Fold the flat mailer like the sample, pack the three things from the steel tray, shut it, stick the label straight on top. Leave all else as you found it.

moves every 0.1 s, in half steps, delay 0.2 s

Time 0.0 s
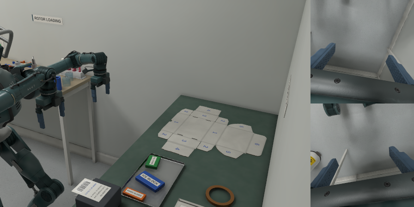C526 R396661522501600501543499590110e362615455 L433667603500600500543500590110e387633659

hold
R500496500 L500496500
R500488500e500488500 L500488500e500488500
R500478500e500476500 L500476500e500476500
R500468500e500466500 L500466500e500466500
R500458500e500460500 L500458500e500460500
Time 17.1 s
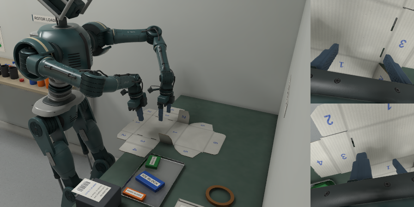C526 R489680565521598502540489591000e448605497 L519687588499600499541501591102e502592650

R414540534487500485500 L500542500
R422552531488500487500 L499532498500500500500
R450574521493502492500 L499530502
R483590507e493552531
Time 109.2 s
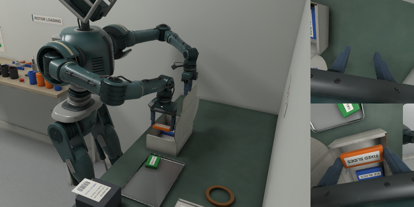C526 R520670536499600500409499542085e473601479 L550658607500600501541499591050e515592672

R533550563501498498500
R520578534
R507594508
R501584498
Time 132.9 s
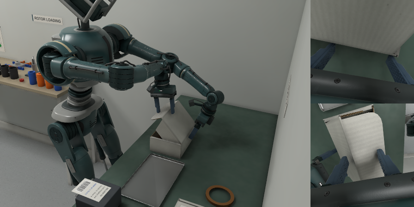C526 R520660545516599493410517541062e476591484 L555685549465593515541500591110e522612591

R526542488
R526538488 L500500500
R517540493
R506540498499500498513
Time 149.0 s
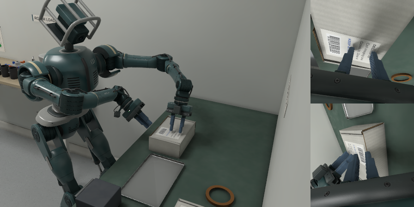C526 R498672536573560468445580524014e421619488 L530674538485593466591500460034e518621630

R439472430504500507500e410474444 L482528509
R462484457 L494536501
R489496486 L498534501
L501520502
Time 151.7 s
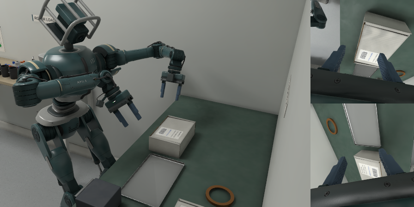C526 R485651508557578475428562532070e395605474 L524652579485593465592499460070e509617668

hold
R500500500
hold
L502500499
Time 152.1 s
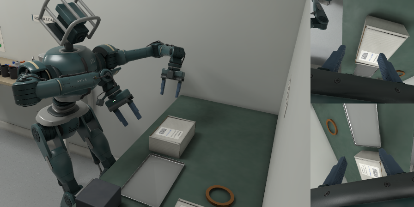C526 R485650508556579475428562532070e395605474 L524651581485593465591500459070e509617670

R498502501
hold
hold
hold
hold
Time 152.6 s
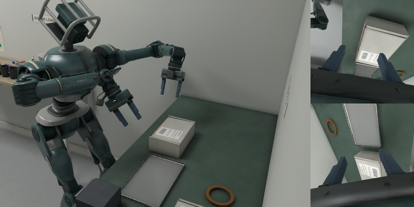C526 R485651508556579475428562532070e395605474 L524651581485593466591500459070e509617669

hold
hold
hold
hold
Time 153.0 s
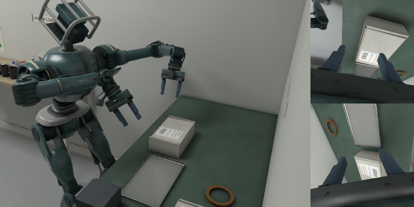C526 R485651508556579475428562532070e395605474 L524651581485593466591500459070e509617669

hold
hold
hold
hold
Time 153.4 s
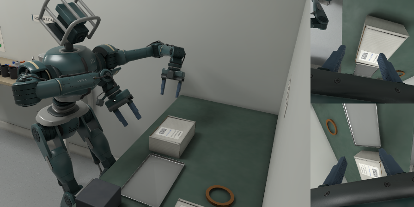C526 R485651508556579475428562532070e395605474 L524651581485593466591500459070e509617669

done
